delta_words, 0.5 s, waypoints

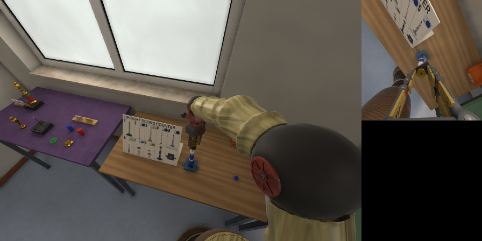R 71 677 412, 1 100 0, 71 0 71, 35. Camera 991, 0 76 64, 100 0 0

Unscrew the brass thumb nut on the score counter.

R left 1 near 1 cw 17 close 16
